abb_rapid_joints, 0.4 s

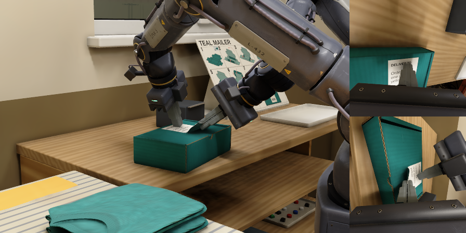R joints -11 48 36 123 -118 68 36, 473 2 85, 79 1 -61, 61 0 79, 0. L joints 3 51 28 77 -17 54 26, 554 -2 80, 0 -47 -88, 1 -88 47, 0. Torso joints 445. Base. Camera -40 959 326, 52 -83 -20, -85 -53 1
T_ROB_R: MoveAbsJ [-10.6,47.7,35.5,123.1,-118.2,68.2,35.6], vmax, fine, tool0;
T_ROB_R: g_MoveTo 0.0;
T_ROB_L: MoveAbsJ [2.8,51.5,28.1,77.3,-17.2,53.7,25.7], vmax, fine, tool0;
T_ROB_L: g_MoveTo 0.0;
Set_torso [445.0];
Set_base [0.0,0.0,0.0];

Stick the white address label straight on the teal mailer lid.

T_ROB_R: MoveAbsJ [-10.8,47.1,35.9,123.1,-117.2,67.9,35.0], vmax, fine, tool0;
T_ROB_R: g_MoveTo 12.0;
T_ROB_L: MoveAbsJ [2.9,51.8,28.0,77.5,-17.3,53.4,25.6], vmax, fine, tool0;
